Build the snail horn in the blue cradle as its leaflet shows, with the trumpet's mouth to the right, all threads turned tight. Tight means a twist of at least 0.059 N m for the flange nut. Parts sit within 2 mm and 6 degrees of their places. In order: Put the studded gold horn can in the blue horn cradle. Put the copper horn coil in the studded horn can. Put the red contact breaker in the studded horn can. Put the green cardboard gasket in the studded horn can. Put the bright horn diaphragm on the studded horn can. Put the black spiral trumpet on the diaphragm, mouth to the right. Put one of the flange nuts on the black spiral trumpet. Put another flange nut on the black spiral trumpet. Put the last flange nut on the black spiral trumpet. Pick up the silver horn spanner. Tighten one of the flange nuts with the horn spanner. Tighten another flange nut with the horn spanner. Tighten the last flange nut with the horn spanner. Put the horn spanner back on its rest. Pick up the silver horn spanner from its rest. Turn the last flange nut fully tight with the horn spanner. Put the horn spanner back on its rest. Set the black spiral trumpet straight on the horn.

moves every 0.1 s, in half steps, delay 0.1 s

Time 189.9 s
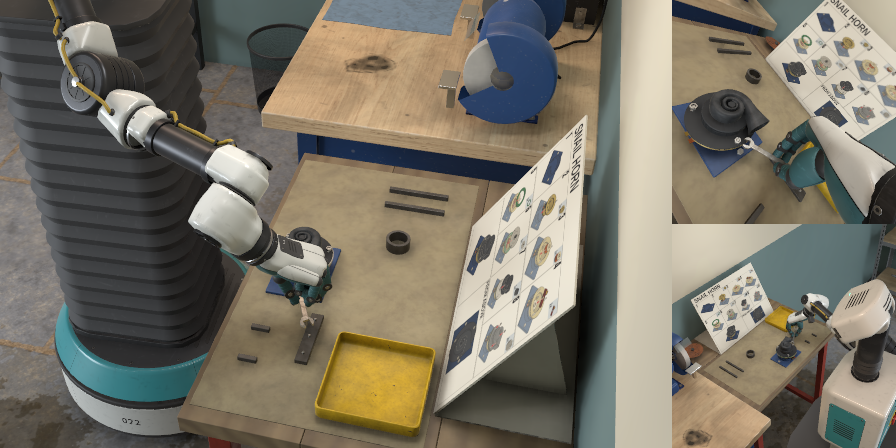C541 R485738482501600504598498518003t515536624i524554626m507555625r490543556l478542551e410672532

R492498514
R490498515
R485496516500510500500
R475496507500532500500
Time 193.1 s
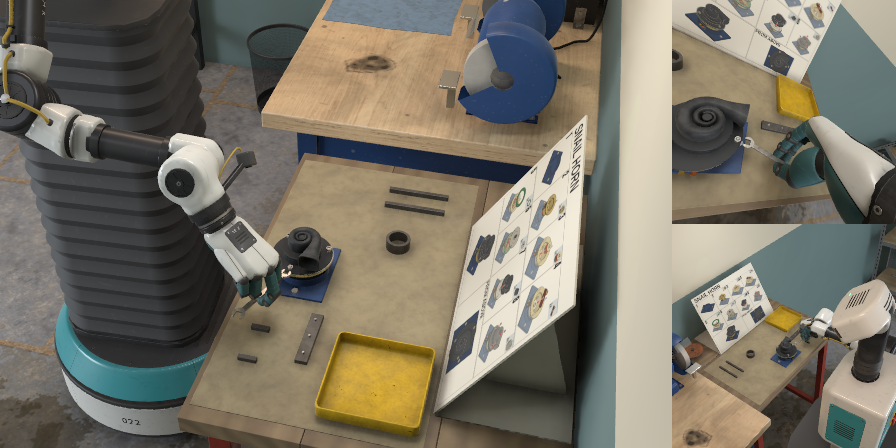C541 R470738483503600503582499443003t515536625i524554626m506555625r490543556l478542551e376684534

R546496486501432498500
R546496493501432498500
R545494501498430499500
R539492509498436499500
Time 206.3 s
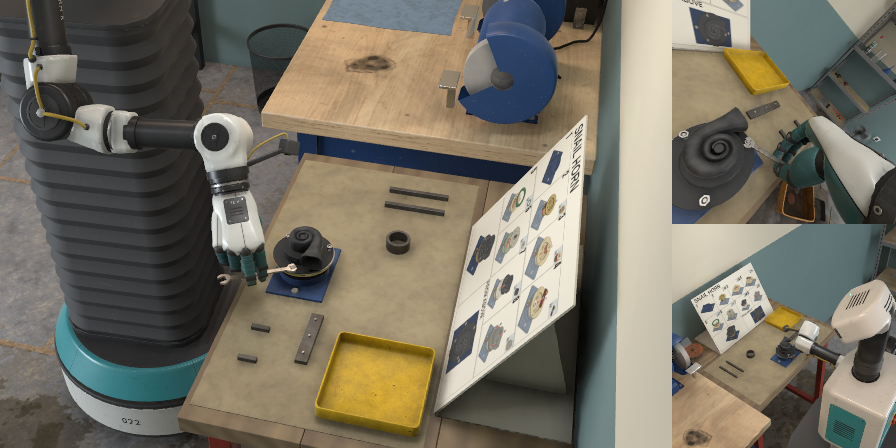C541 R465739497506600499511498401003t515536624i524554626m506554625r490543556l478542551e383697551

R515498560501610503500
R509494547501582503500
R491494527
R474494494501482503500
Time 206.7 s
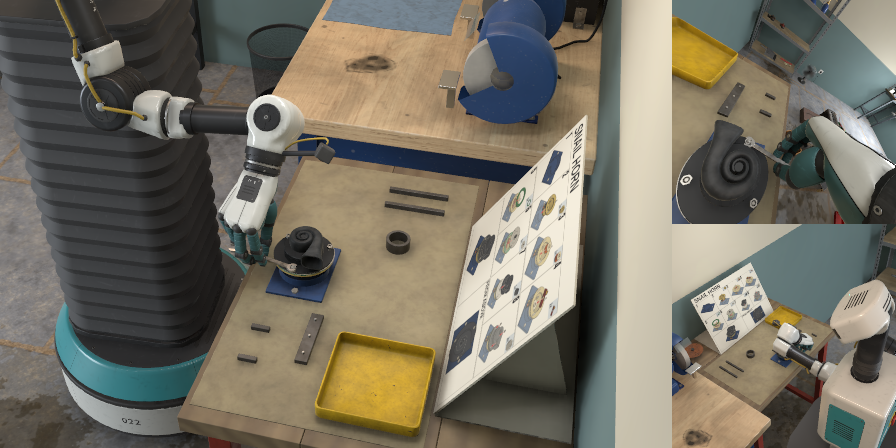C541 R467738507504600496451498413003t515536624i524554626m506554625r490543556l478542551e404700565

R466494461502432501500
R476492436500398500500
R492492428500386500500
R513494430500382500500
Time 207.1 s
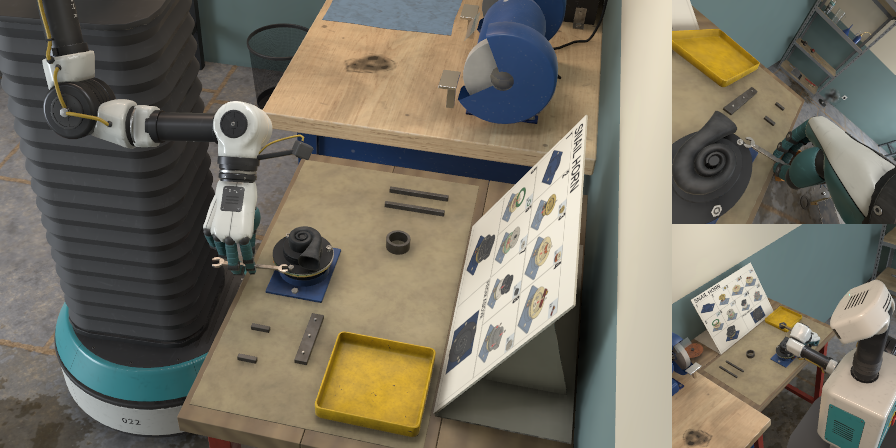C541 R462738499504600498492499400003t515536624i524554626m506554625r490543556l478542551e390700558

R531494435500382500500
R540494445499390497500
R541494456499406497500
R542494465500416496500
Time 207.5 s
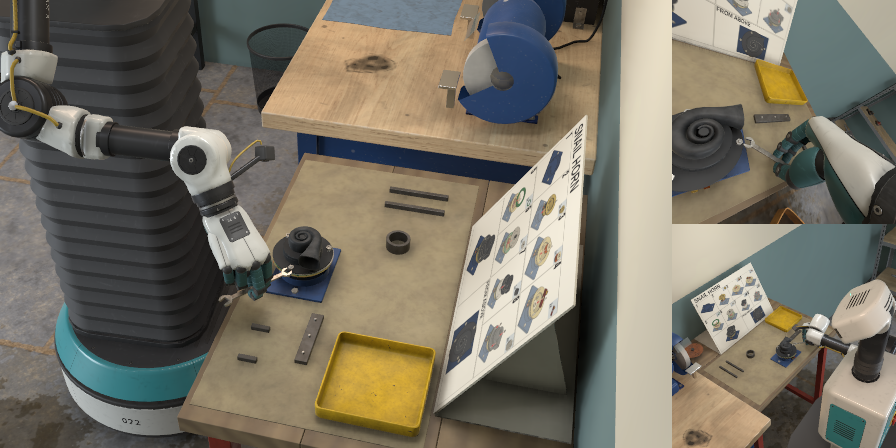C541 R468738486503600502566499425003t515536624i524554626m506554625r490543556l478542551e376687538

R544494472501424498500
R543494479501428498500
R545494486501430498500
R545494490499432497500
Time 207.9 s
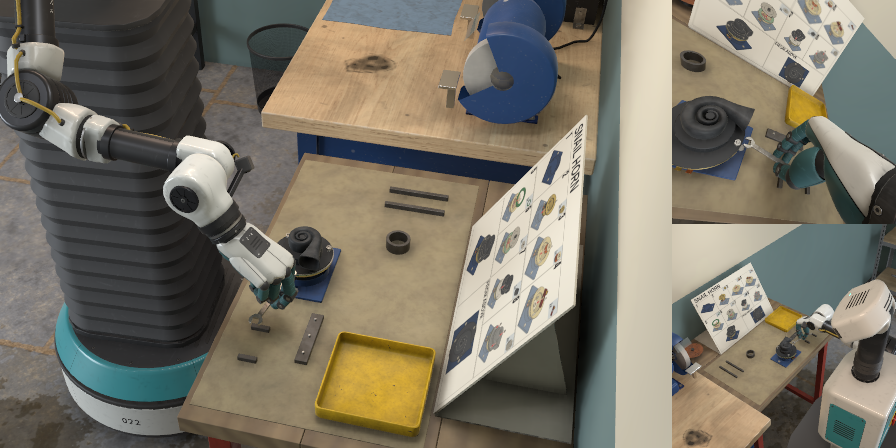C541 R475738482502600504591500459003t515536624i524554626m506554625r490543556l478542551e383683533

R546494499498428499500
R543494506498434499500
R528494511501456498500
hold
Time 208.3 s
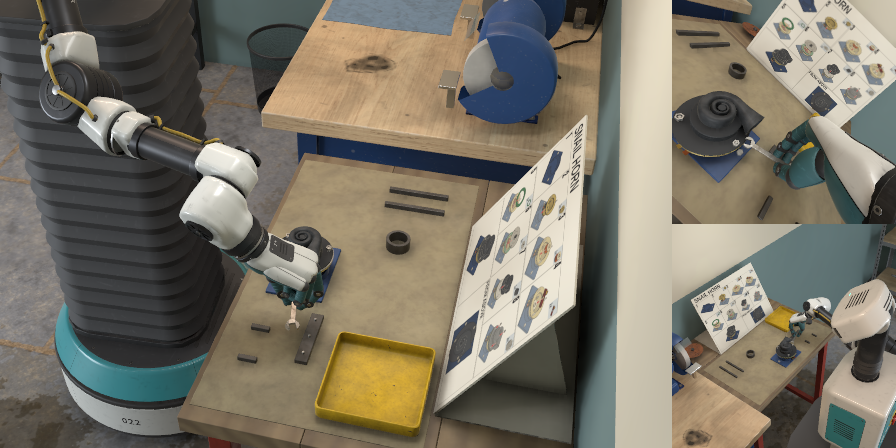C541 R483738481501600505600499501003t515536624i524554626m506554625r490543556l478542551e401678532

R496496505500496500500
hold
hold
R496494500498502499500
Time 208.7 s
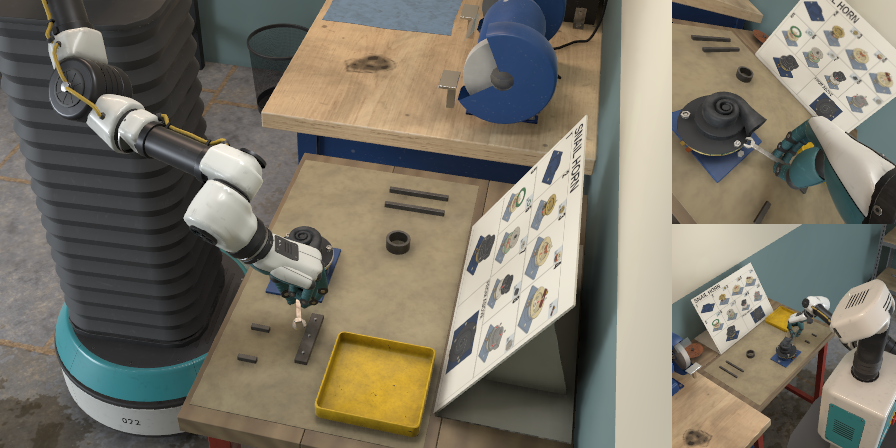C541 R483738482501600505600498506003t515536624i524554626m506554625r490543556l478542551e405676532

R493494501498504499500
R489494500497506501500
R488494502
R493494501498504499500
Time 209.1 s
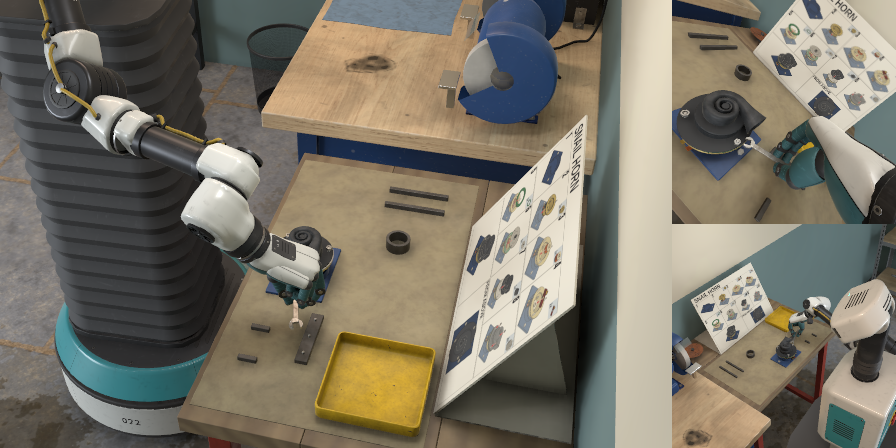C541 R483738481501600504600499503003t515536624i524554626m506554625r490543556l478542551e402677532

R495496502
hold
hold
hold
R496498509
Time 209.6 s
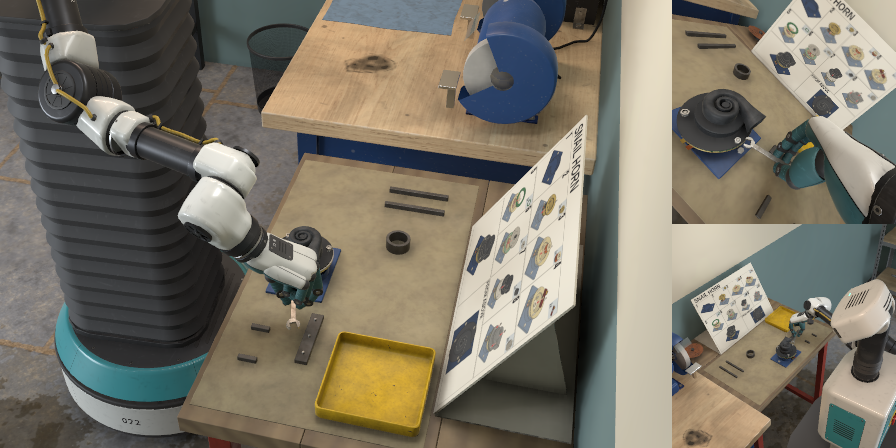C541 R482738481502600504600498502003t515536624i524554626m506554625r490543556l478542551e400677532

R494502515
R493502519
R491498518500504500500
R481496514502526501500
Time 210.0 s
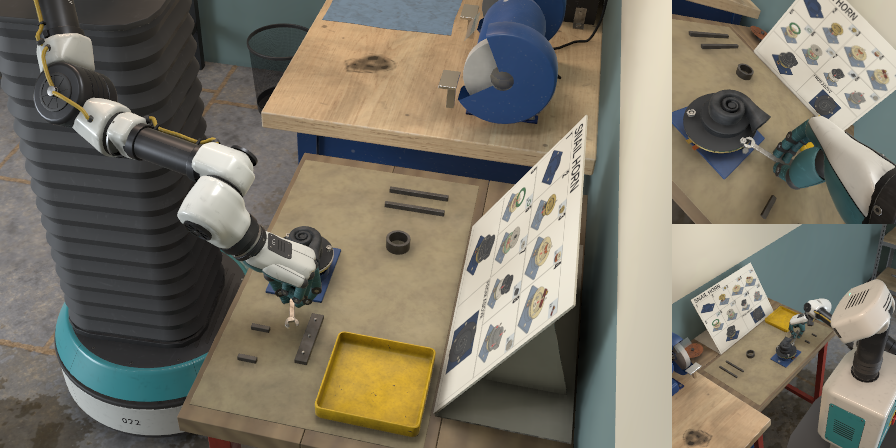C541 R481739483502600503600498502003t514536624i524554626m506554625r490543556l478542551e398678532

R470498511502550501500
R461498510500566500500
R460496514500572500500
R463496517500572500500
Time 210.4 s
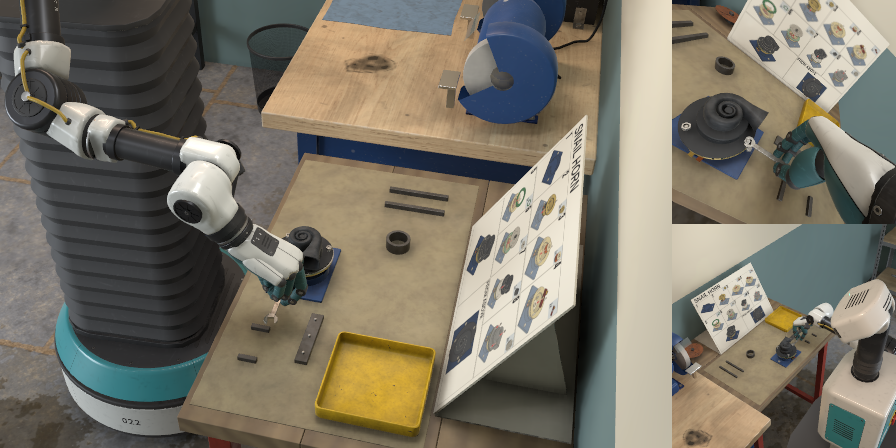C541 R475739485502600503594499465003t515536624i524554626m506554625r490543556l478542551e383682533

R465496523500576500500t500510497i499494497
R466498530500584500500
R466498536500592500500
R469498546500598500500
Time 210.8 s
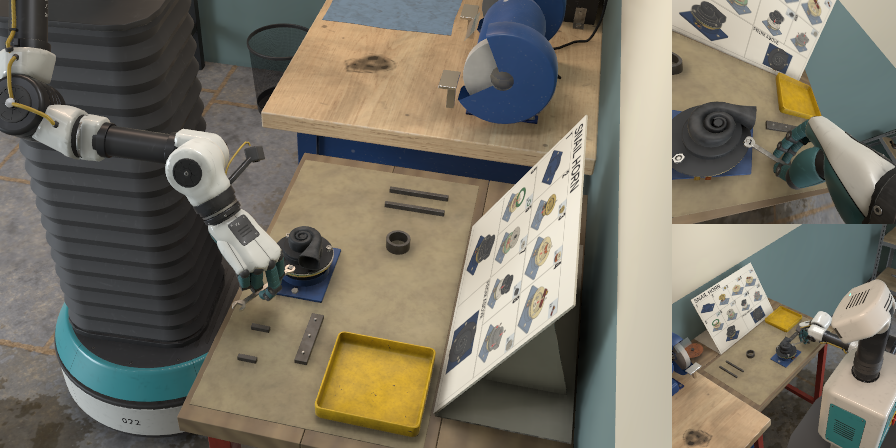C541 R469739489504600502568499427003t514536624i524554625m506554625r490543556l478542551e377687537

R475496550500602500500
R484498556500606500500
R494498558502608501500
R504500560501608503500
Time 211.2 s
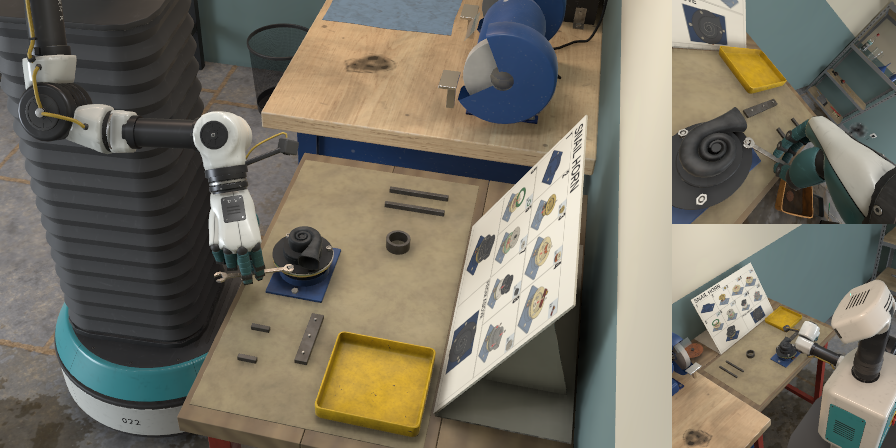C541 R464738497505600499509498400003t514536624i524554625m506554625r490543556l478542551e383697551

R514498557501600503500
R514496540501566503500
R507496520501530503500
hold
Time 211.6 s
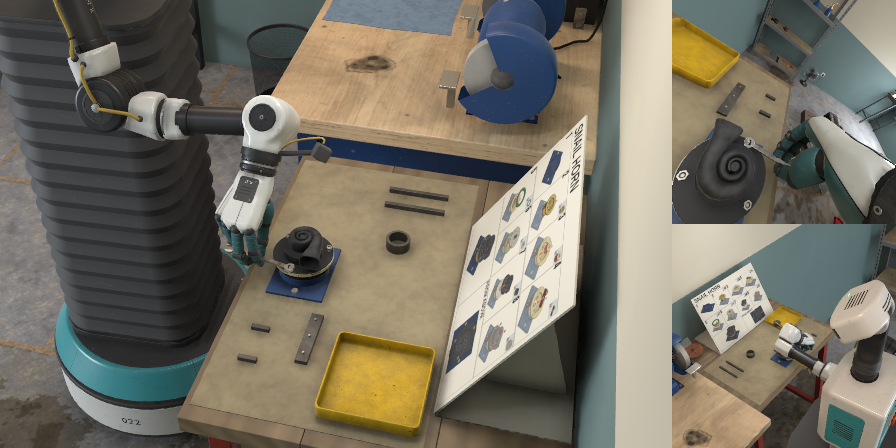C541 R466738506503600496455498410003t514536624i524554625m506554625r490543556l478542551e402700564

hold
hold
R488494504500496500500
R477494497500486500500
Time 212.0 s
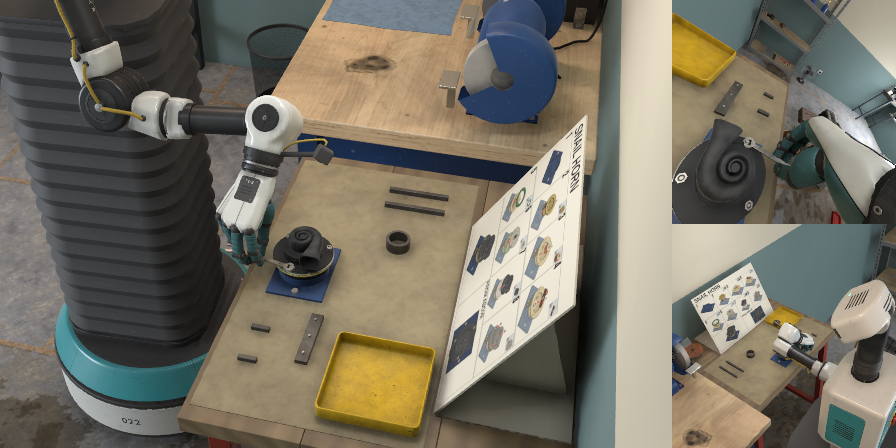C541 R465738506503600497455498411003t514536624i524554625m506554625r490543556l478542551e403700565

R469494475500452500500
R473494448500416500500
R487492430500392500500t502510497m500495497
R506494427500384500500
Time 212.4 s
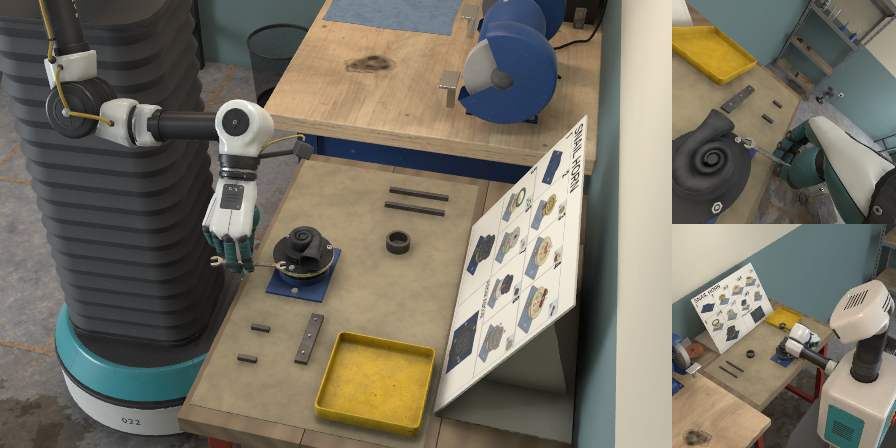C541 R461738498503600498497499400003t514536624i524554625m506555625r490543556l478542551e385698554

R525494432501384498500
R535494441501388498500
R540492454501402498500
R541494463499414497500
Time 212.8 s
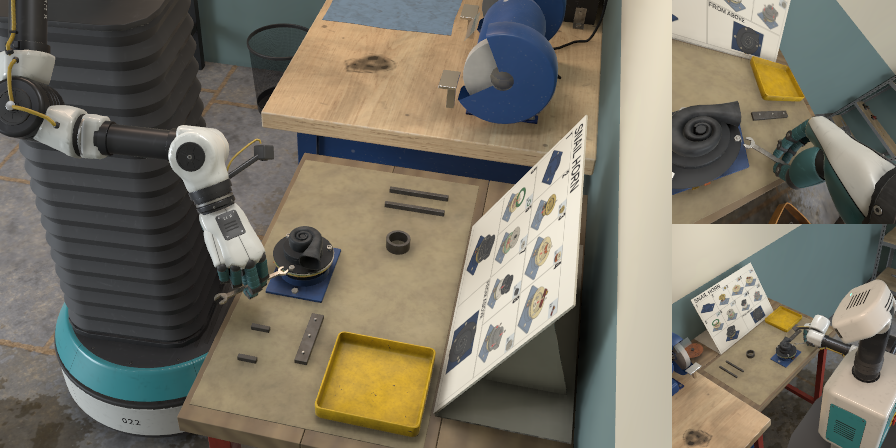C541 R465738487503600502558500419003t515536624i524554625m506554625r490543556l478542551e375689540

R542494472499424497500
R542496476499428497500
R544494483499430497500
R546494486501430498500
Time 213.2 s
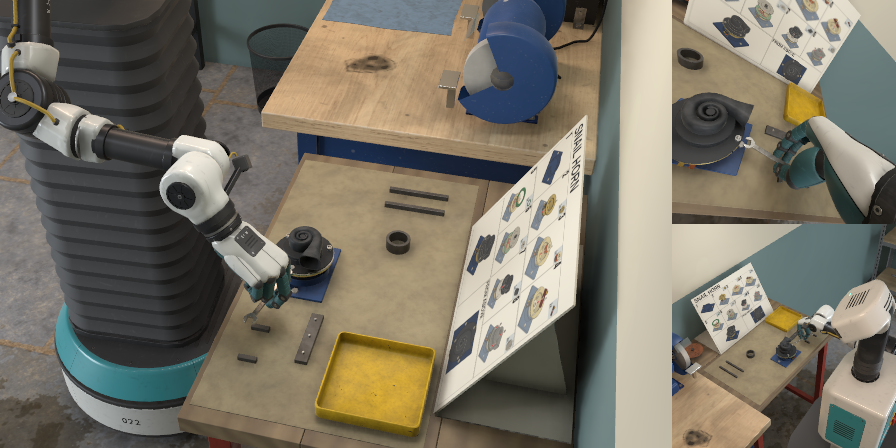C541 R474738482502600503592499462003t515536624i524554625m506554625r490543556l478542551e383682532

R545494495500430500500
R544496503498432499500
R539494511498438499500
R525494512498460499500
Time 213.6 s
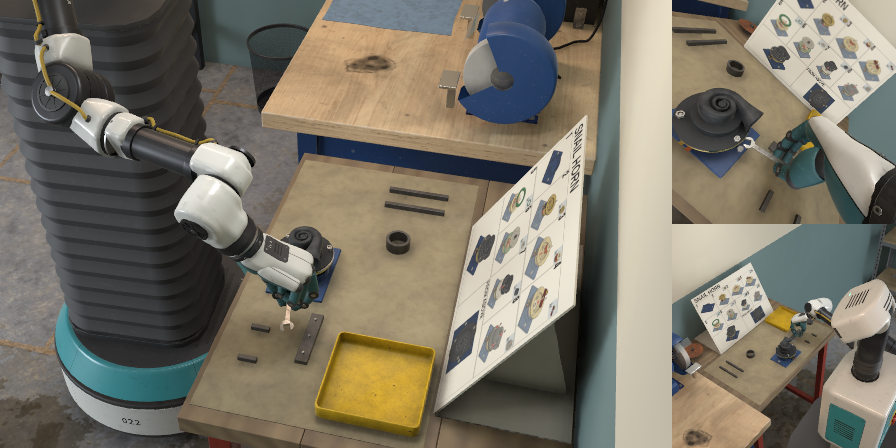C541 R481738481501600504600499500003t515536624i524554625m506554625r490543556l478542551e398678532

R510492508500480500500
hold
R495494502
hold
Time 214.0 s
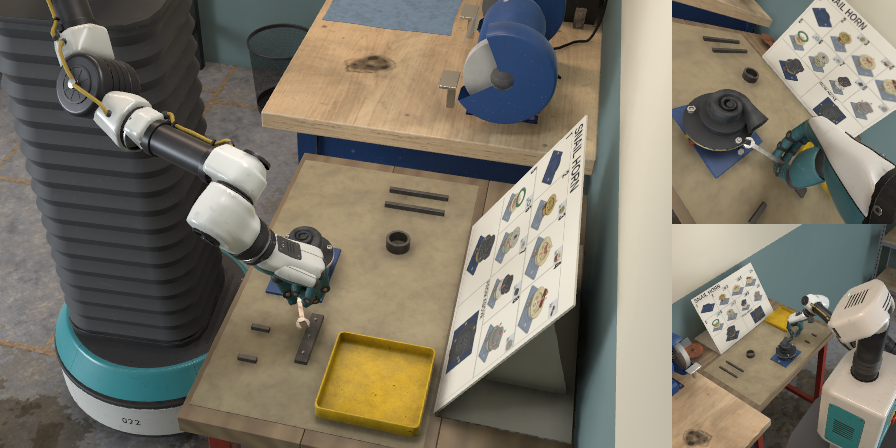C541 R484738482501600504599499513003t515536624i524554625m506554625r490543556l478542551e408674532

hold
R496496505496506500500
R495494507491510501500
R492498510
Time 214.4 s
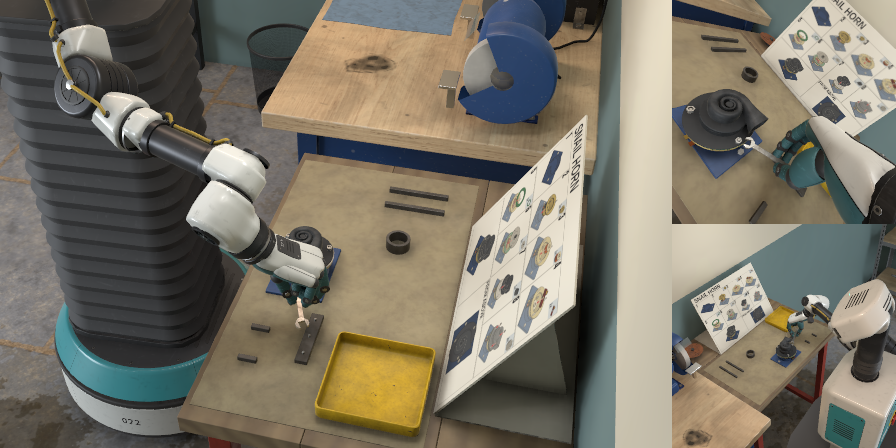C541 R484738482500600502600500510003t515536624i524554625m506554625r490543556l478542551e404676533

R493498512
R492500514
R491498516500504500500
R480498511499528502500
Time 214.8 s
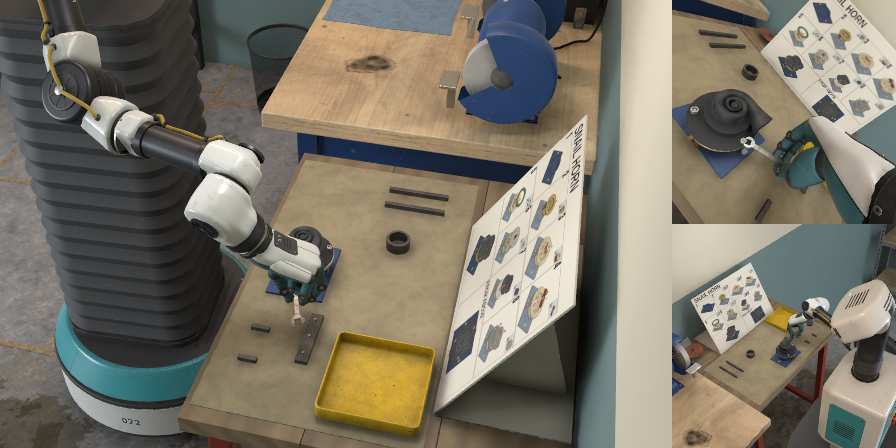C541 R483738483500600500600500508003t515536624i524554625m506554625r490543556l478542551e401678533

R467498506499554502500
R458496507500572500500
R459494511501576498500
R461494517501576498500
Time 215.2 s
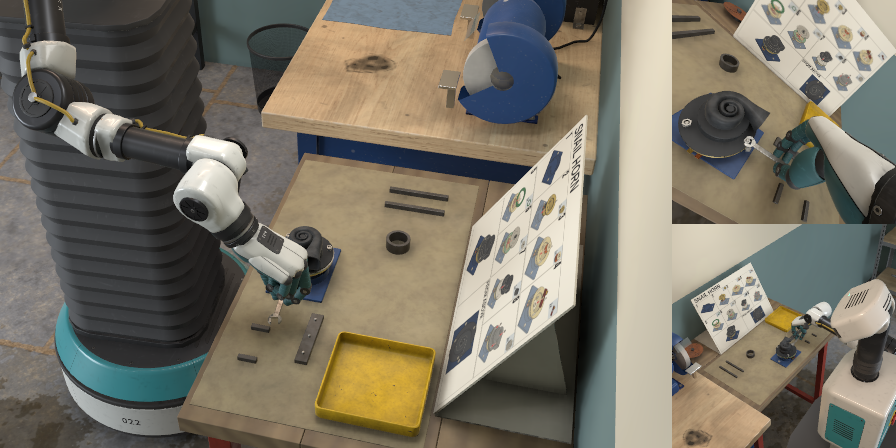C541 R477738484499600500597501474003t515536624i524554625m506554625r490543556l478542551e389682533

R463498522500578500500
R465498529500584500500
R466498536500592500500
R468498543502600501500
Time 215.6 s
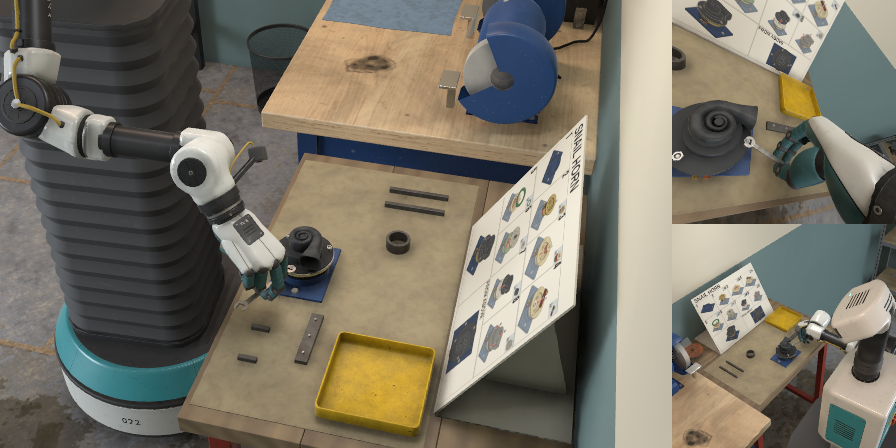C541 R469738489500600500566500424003t515536624i524554625m506554625r490543556l478542551e378689540

R473498552502606501500
R481498557502610501500
R491498559499610502500
R502500559501610503500
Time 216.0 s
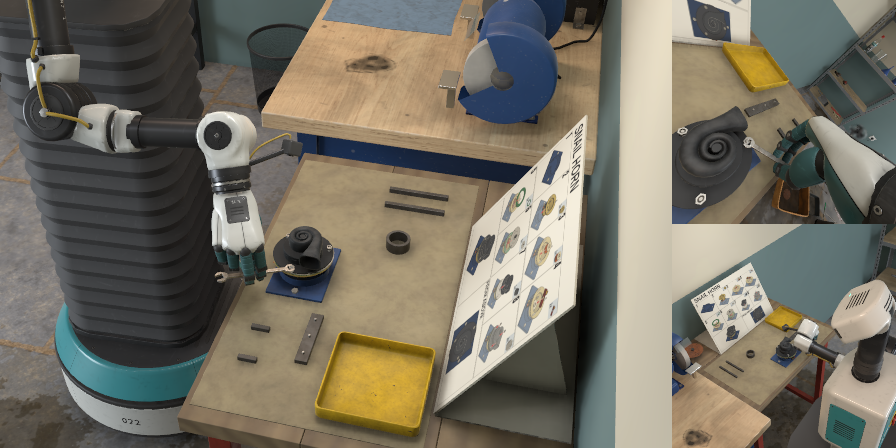C541 R465738497501600500511500401003t515536624i524554625m506554625r490543556l478542551e385697551

R511500558501602503500
R511498541501568503500
R507496520501532503500
hold
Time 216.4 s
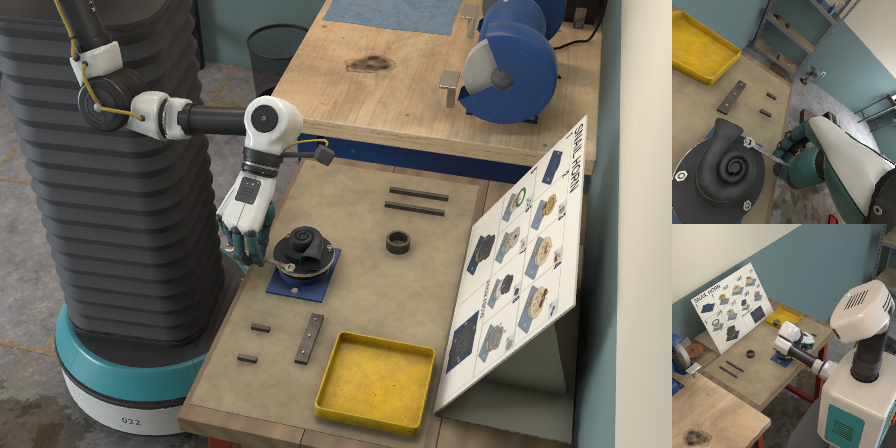C541 R466738506501600499456500410003t515536624i524554625m506554625r490543556l478542551e403699563

hold
R488496504502496501500
R477494499500484500500
R470492473500446500500t502511496m500496498
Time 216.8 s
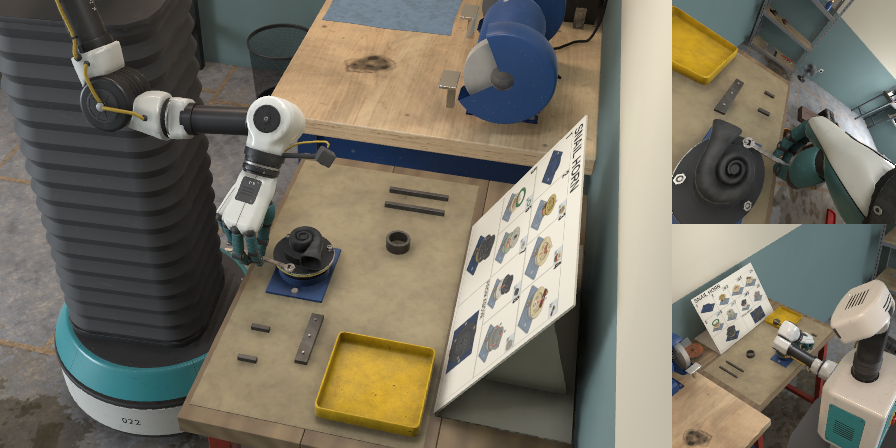C541 R465738506500600500456500410003t515536624i524554625m506554625r490543556l478542551e404699563

R476492443500406500500
R492492423500380500500
R512494423500376500500
R527494440499390497500
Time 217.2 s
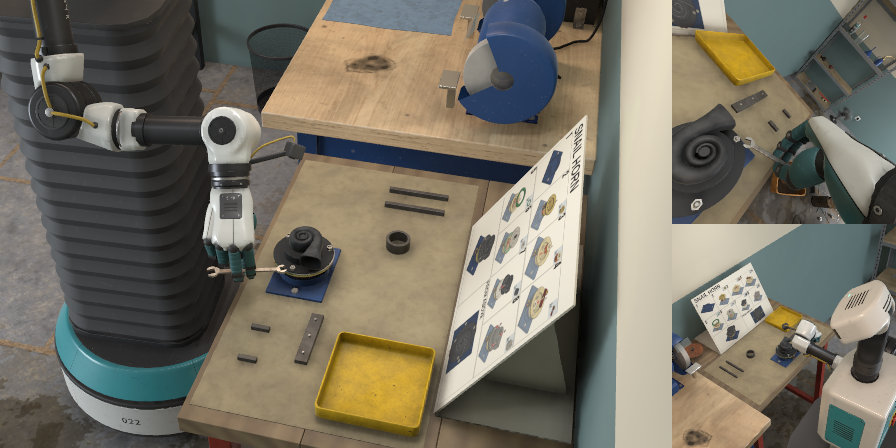C541 R462738493499600501524501403003t515536624i524554625m506555625r490543556l478542551e382695547

R532494457499412497500
R525494480499446497500
R514492493499476497500
hold
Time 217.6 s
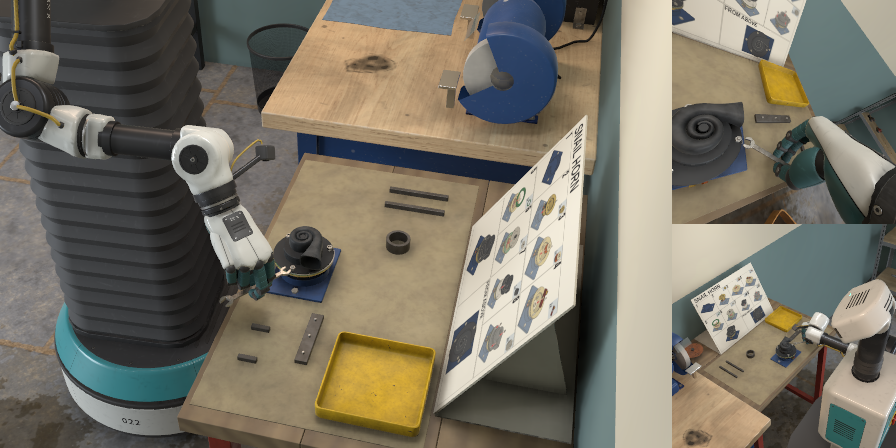C541 R467737487500600500561500420003t515536624i524554625m506555625r490543556l478542551e377688539

hold
R497498501
R499500502
R500500504500504500500
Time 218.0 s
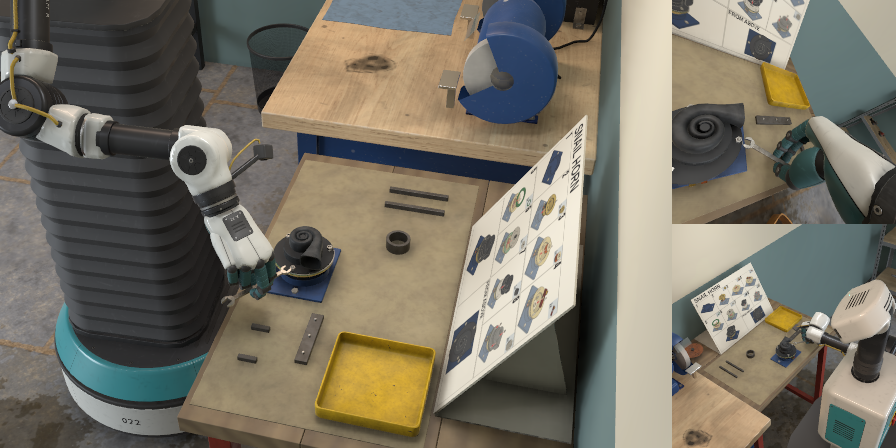C541 R466737487500600500561500421003t515536624i524554625m506555625r490543556l478542551e377688539

R506500507
R507502509
R508502512
R509502515
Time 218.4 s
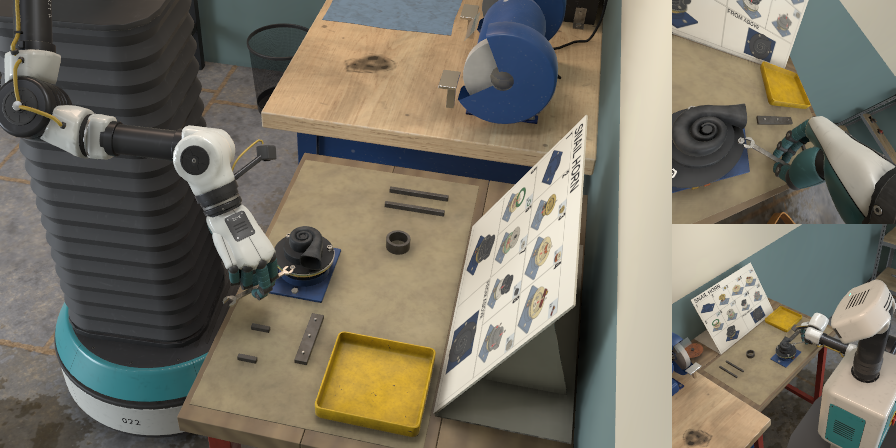C541 R467738488500600500560500420003t515536624i524554625m506555625r490543556l478542551e378689540

R502498522500522500500
R488498536500562500500
R480496550500596500500
R482496560500610500500
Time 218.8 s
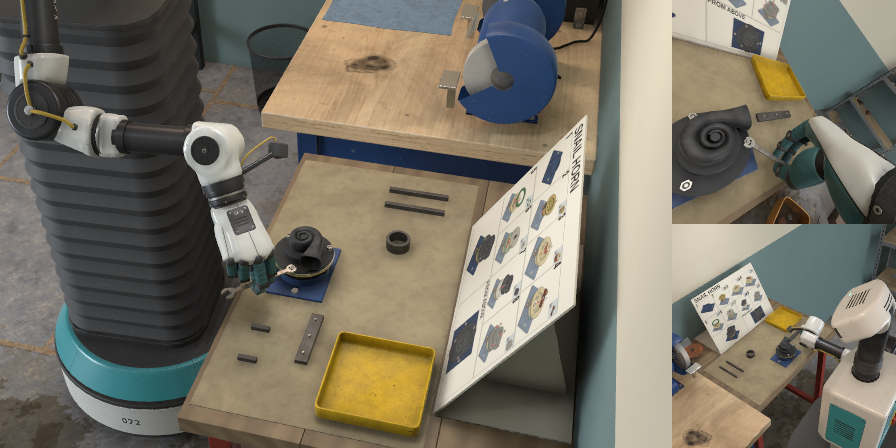C541 R467739493501600500539500408003t515536624i524554625m506555625r490543556l478542551e381693545

R494496562500614500500
R507498563499616502500
R512496550499592502500
R510496530499554502500
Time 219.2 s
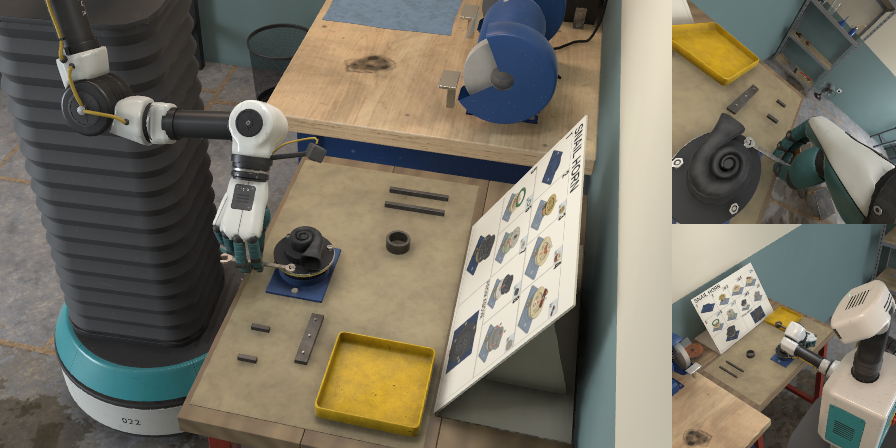C541 R466739504501600500468500405003t515536624i524554625m506555625r490543556l478542551e397700560

hold
hold
hold
R486492503502496501500
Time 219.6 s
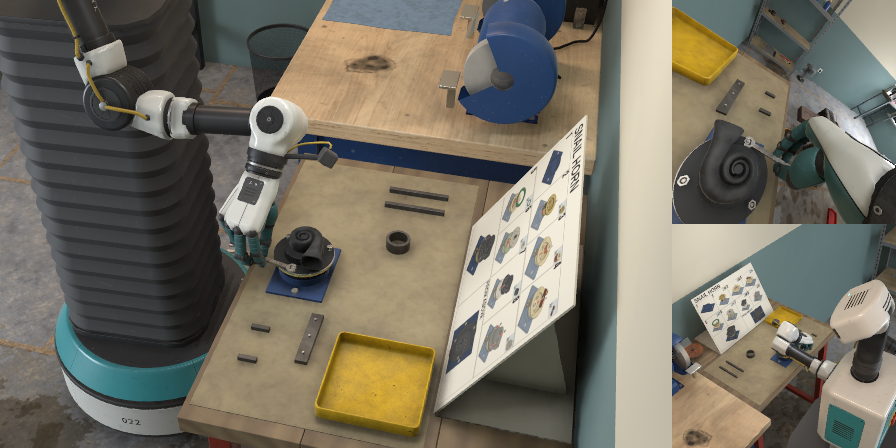C541 R466739506501600499454500411003t515536624i524554625m506555625r490543556l478542551e405699564

R477492499500484500500
R471492471500446500500
R476494443500406500500
R490492423500380500500
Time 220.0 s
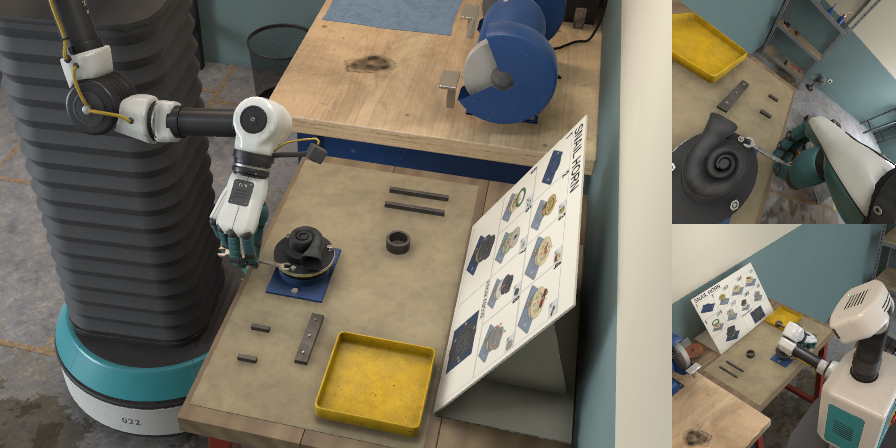C541 R463738503500600500474500404003t515536624i524554625m506555625r490543556l478542551e398700561

R510494422500374500500
R527492438499388497500
R534492458499410497500
R525494480499446497500
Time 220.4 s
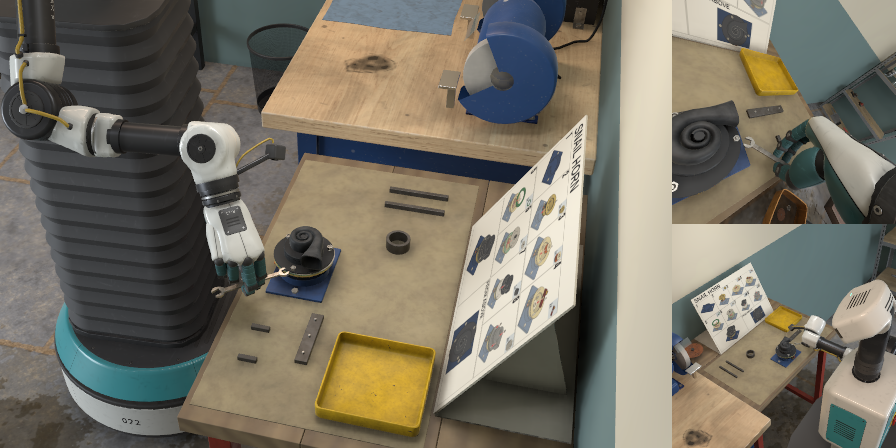C541 R465738488500600500552501415003t515536624i524554625m506555625r490543556l478542551e378690541

R512494492
hold
hold
hold
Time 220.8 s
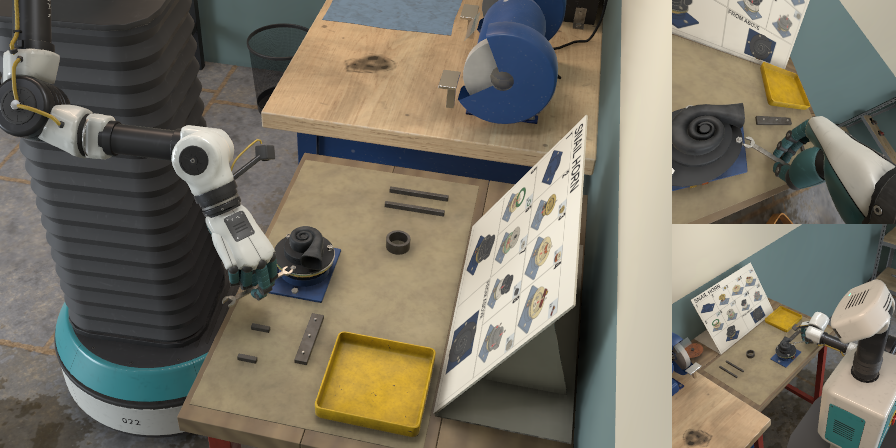C541 R467737487500600500561500421003t515536624i524554625m506555625r490543556l478542551e378688539

hold
hold
R502498501500498500500
hold
R501498503
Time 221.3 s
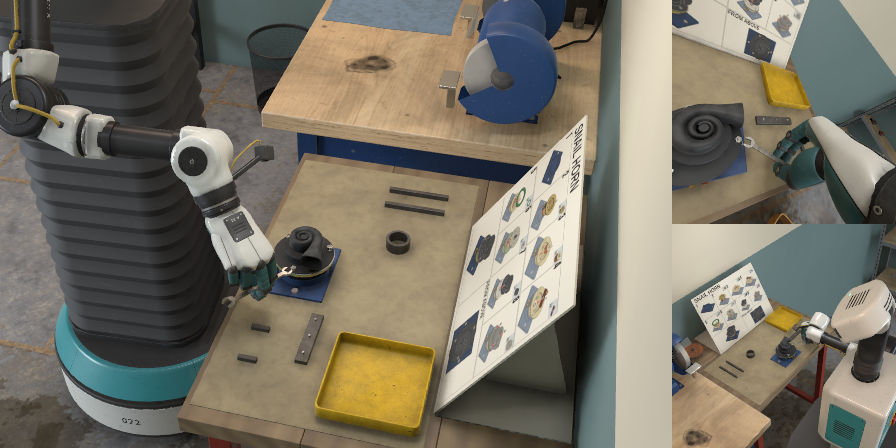C541 R467738487500600500561500421003t515536624i524554625m506555625r490543556l478542551e377688539

hold
hold
R503500508500504500500
R506504513501506498500
R508504516
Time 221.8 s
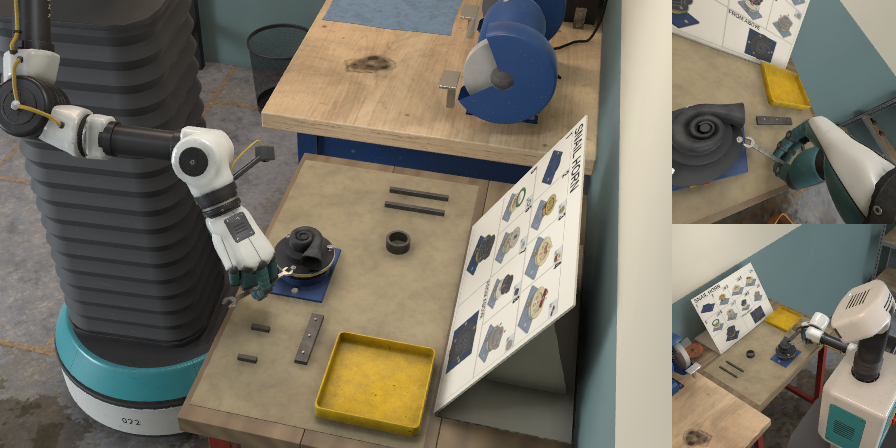C541 R467738488501600501560500420003t515536624i524554625m506555625r490543556l478542551e378689539

R508500518498508499500
R496498531500540500500
R485498543500578500500
R480498555500606500500t500511497i498495499
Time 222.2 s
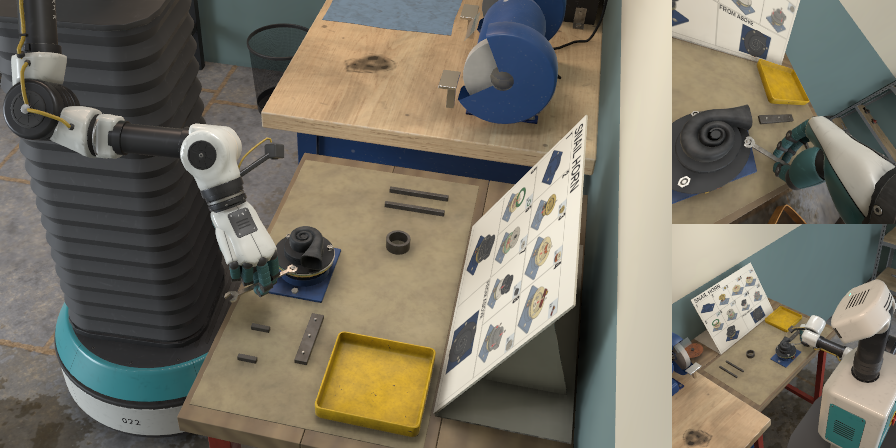C541 R467739493501600501539500408003t515536624i524554625m506555625r490543556l478542551e382694547

R489496560499612502500
R501496563499614502500
R510498560499606502500
R510498541499572502500
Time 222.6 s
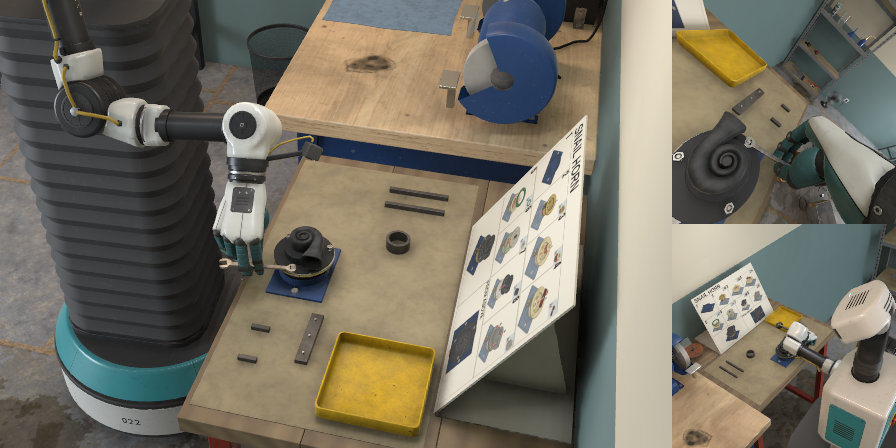C541 R466739502502600499477500403003t514536624i523554626m506555625r490543556l478542551e395700559

hold
hold
R499496502
R499496502
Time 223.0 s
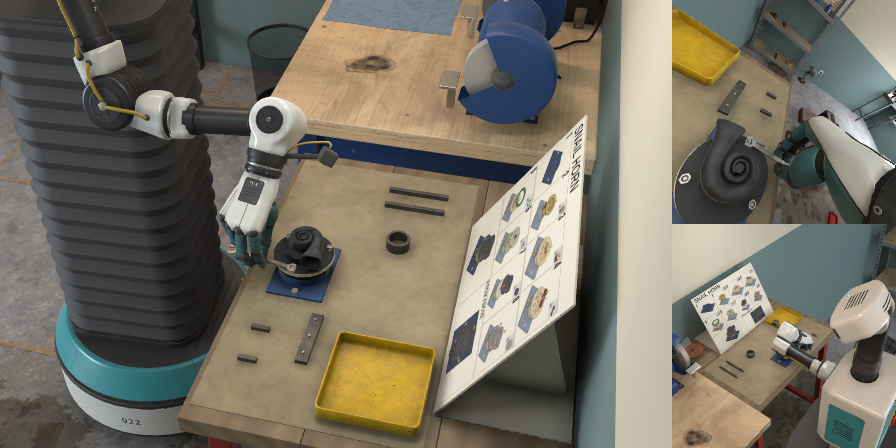C541 R467739506501600499456499410003t514536624i523554626m506555625r490543556l478542551e405699564

R495496502
R482494501500496500500
R474492485500468500500
R470492456500426500500
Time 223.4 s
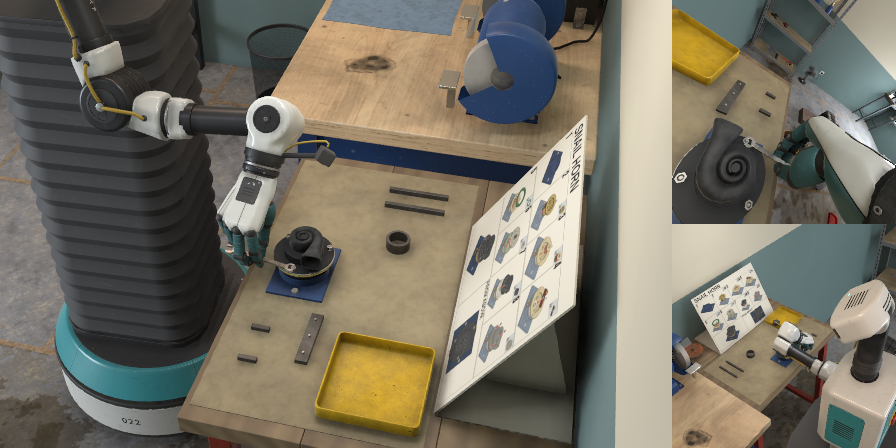C541 R465738505501600499458499409003t514536624i523554626m506555625r490543556l478542551e404699564

R483492430500390500500
R500494420500374500500
R520494430500378500500
R532494448499396497500t502511497i499494498
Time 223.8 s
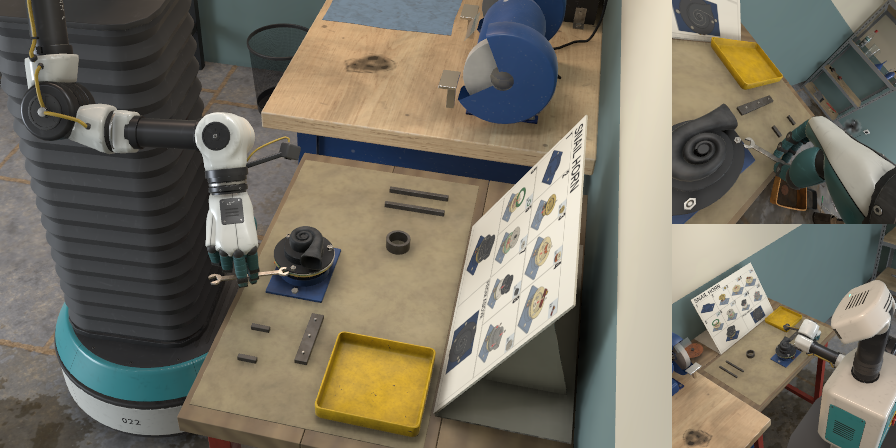C541 R463738493500600500525500403003t514536624i523554626m506555625r490543556l478542551e384696550

R530492469499430497500
R519492486499464497500
hold
hold
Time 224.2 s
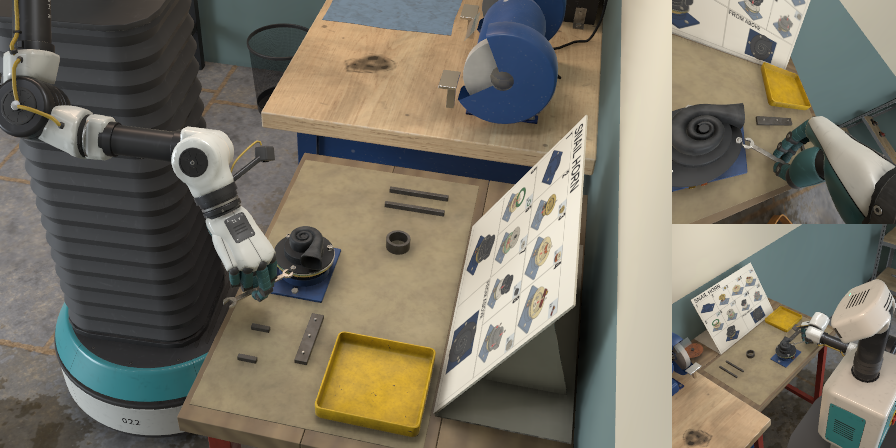C541 R467738487501600500562500421003t515536624i524554626m506555625r490543556l478542551e378688539

hold
R499498504503502493500
R498500506506506490500
R499502508
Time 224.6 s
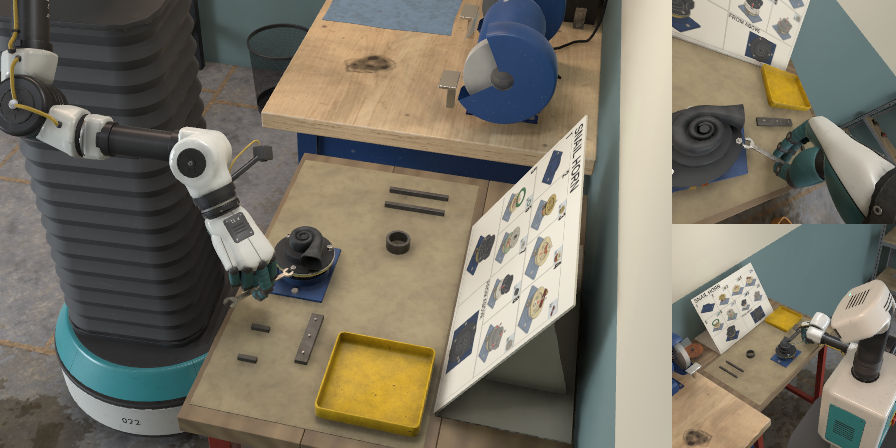C541 R467738487504600502561499421003t515536624i524554626m506555625r490543556l478542551e376688539

R504502510
R507502514
R508500518500506500500
R494498530500540500500
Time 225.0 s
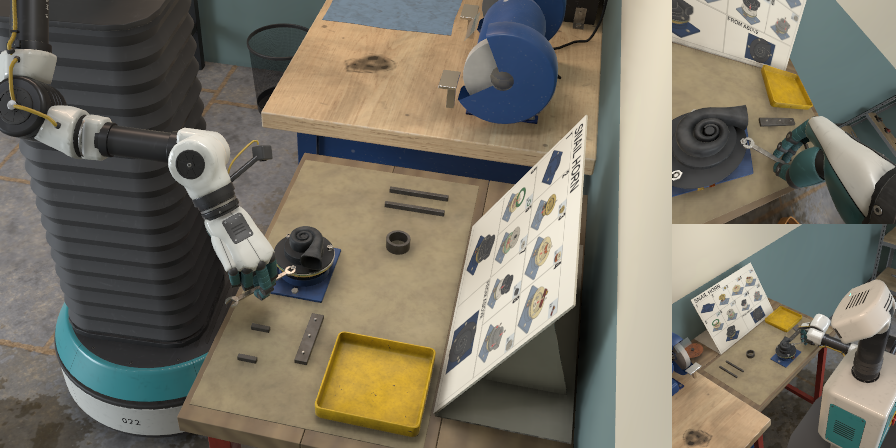C541 R468739489506600503559499419003t515536624i524554626m506555625r490543556l478542551e376689540

R482496545500580500500
R479496556500606500500
R488496562500614500500
R502498564500616500500
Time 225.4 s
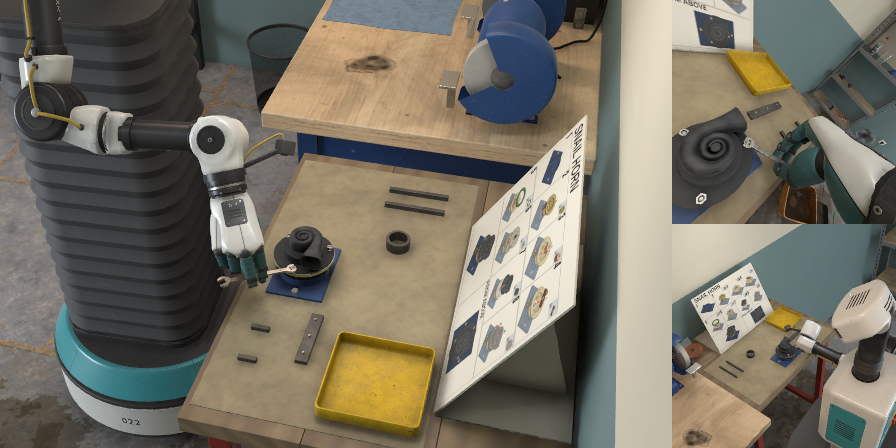C541 R465739498507600499504499400003t515536624i524554626m506555625r490543556l478542551e386698554

R512498561499608502500
R513496542499572502500
R507496520499534502500
hold
